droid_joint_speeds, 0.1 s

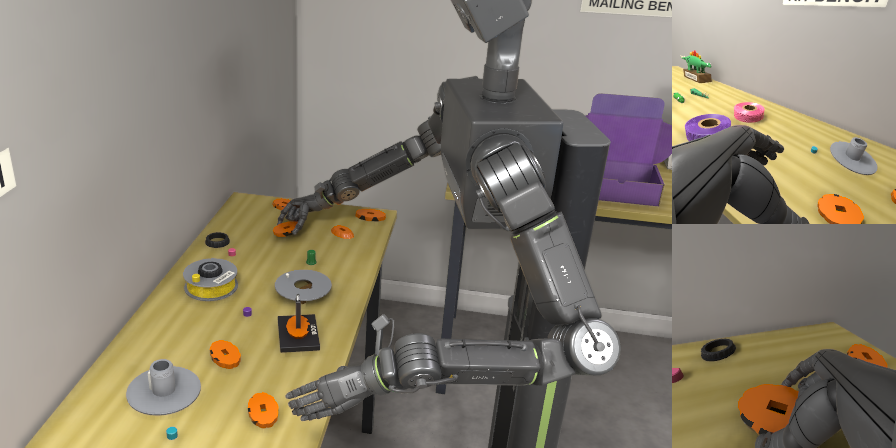R joints -11 57 -15 77 28 -7 91, 466 -495 26, 51 43 -75, 65 -76 0, 35, tips 13 7 105, 13 72 106, 5 36 57, -8 34 52, -17 33 47. L joints -31 28 27 119 61 -42 36, 405 353 158, 42 -64 -64, -83 -56 0, 81, tips 13 10 103, 18 -89 104, 3 -90 105, -11 -90 102, -24 -88 86. Torso joints 867. Base. Camera 430 1364 1000, -5 -89 -46, -100 4 2

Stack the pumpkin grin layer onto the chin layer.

[-0.27, 0.13, 0.09, 0.73, -0.08, -0.16, -0.09, 0.75, 0.000, 0.000, 0.000, 0.000, 0.000, 0.000, 0.000, 0.000, 0.000, 0.000, 0.000, 0.000, 0.000, 0.000, 0.000, 0.00, 0.00, 0.00, 0.00, 0.00, 0.00, 0.00, 0.00, 0.000, 0.000, 0.000, 0.000, 0.000, 0.000, 0.000, 0.000, 0.000, 0.000, 0.000, 0.000, 0.000, 0.000, 0.000, 0.000, 0.000, 0.000, 0.00]
